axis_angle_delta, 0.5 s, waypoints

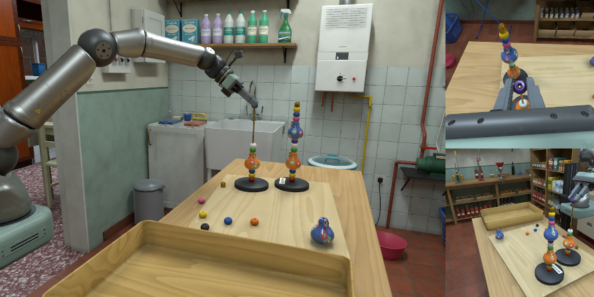R 574 -541 314, 13 -76 -64, -99 -17 0, 22. Camera -515 -803 406, 92 32 -22, 33 -94 2

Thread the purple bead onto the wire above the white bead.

position: 0.0 0.0 -9.9; rotation: 0.58 0.14 -0.80 0.1; gripper: 0.0
